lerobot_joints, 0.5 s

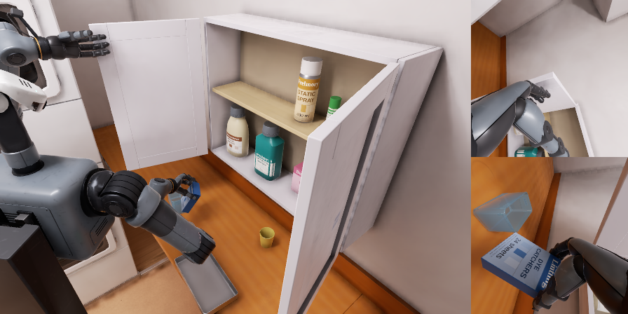R joints 5 40 -45 110 -32 -74 29, 525 -260 1052, 28 -72 -63, 95 30 8, 79, tips 17 -1 125, 28 94 125, 6 94 125, -14 43 57. L joints 83 45 -7 115 -118 84 -33, 424 -33 1732, 28 -95 15, -91 -21 37, 96, tips 17 13 122, 29 -106 124, 6 -107 125, -18 -107 121. Torso joints 877. Camera -439 -582 1910, 82 11 -56, 13 -99 0
{"right_j1.pos": 4.8, "right_j2.pos": 39.8, "right_j3.pos": -44.9, "right_j4.pos": 110.2, "right_j5.pos": -32.5, "right_j6.pos": -73.9, "right_j7.pos": 28.7, "right_grip.pos": 83, "right_thumb_x.pos": 16.6, "right_thumb_y.pos": -1.5, "right_thumb_z.pos": 124.9, "right_index_x.pos": 27.9, "right_index_y.pos": 94.4, "right_index_z.pos": 125.2, "right_middle_x.pos": 5.6, "right_middle_y.pos": 94.2, "right_middle_z.pos": 124.9, "right_ring_x.pos": -13.6, "right_ring_y.pos": 43.0, "right_ring_z.pos": 57.3, "left_j1.pos": 83.2, "left_j2.pos": 45.1, "left_j3.pos": -7.2, "left_j4.pos": 115.0, "left_j5.pos": -117.8, "left_j6.pos": 83.6, "left_j7.pos": -32.6, "left_grip.pos": 100, "left_thumb_x.pos": 16.8, "left_thumb_y.pos": 12.6, "left_thumb_z.pos": 122.0, "left_index_x.pos": 29.1, "left_index_y.pos": -105.9, "left_index_z.pos": 123.5, "left_middle_x.pos": 5.6, "left_middle_y.pos": -106.9, "left_middle_z.pos": 124.6, "left_ring_x.pos": -18.0, "left_ring_y.pos": -107.0, "left_ring_z.pos": 121.0, "t1.pos": 877.2}

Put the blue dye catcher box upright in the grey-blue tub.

{"right_j1.pos": 17.1, "right_j2.pos": 30.9, "right_j3.pos": -56.3, "right_j4.pos": 93.7, "right_j5.pos": -47.4, "right_j6.pos": -77.5, "right_j7.pos": 24.6, "right_grip.pos": 67, "right_thumb_x.pos": 18.3, "right_thumb_y.pos": 25.4, "right_thumb_z.pos": 126.7, "right_index_x.pos": 26.9, "right_index_y.pos": 80.3, "right_index_z.pos": 126.3, "right_middle_x.pos": 5.6, "right_middle_y.pos": 77.1, "right_middle_z.pos": 123.7, "right_ring_x.pos": -13.4, "right_ring_y.pos": 42.1, "right_ring_z.pos": 57.8, "left_j1.pos": 83.1, "left_j2.pos": 45.0, "left_j3.pos": -7.1, "left_j4.pos": 115.0, "left_j5.pos": -117.8, "left_j6.pos": 83.6, "left_j7.pos": -32.6, "left_grip.pos": 100, "left_thumb_x.pos": 16.8, "left_thumb_y.pos": 12.6, "left_thumb_z.pos": 122.0, "left_index_x.pos": 29.1, "left_index_y.pos": -105.9, "left_index_z.pos": 123.5, "left_middle_x.pos": 5.6, "left_middle_y.pos": -106.9, "left_middle_z.pos": 124.6, "left_ring_x.pos": -18.0, "left_ring_y.pos": -107.0, "left_ring_z.pos": 121.0, "t1.pos": 877.2}
